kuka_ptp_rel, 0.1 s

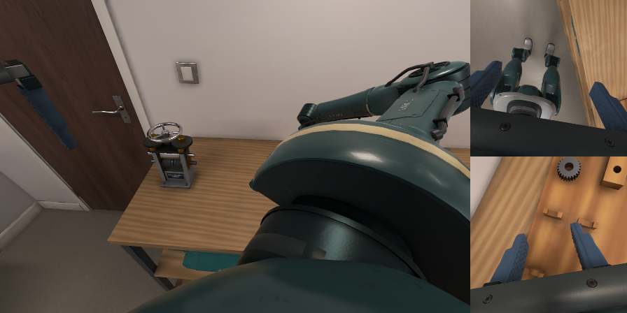R joints 62 109 -99 88 -117 62 106, 146 -756 106, -23 -49 -84, -93 37 4, 54. L joints 129 9 -90 88 -52 97 -99, 351 -32 445, 0 0 -100, 0 -100 0, 110. Torso joints 497. Base. Head -54 41. Camera 78 -68 572, 44 -61 -66, -81 -58 0

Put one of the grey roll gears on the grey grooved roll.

R: PTP_REL {A1 0.48, A2 -0.79, A3 -4.04, A4 -4.27, A5 -0.10, A6 -4.12, A7 0.28}
L: PTP_REL {A1 0.06, A2 -0.01, A3 0.04, A4 -0.06, A5 0.05, A6 0.07, A7 -0.01}
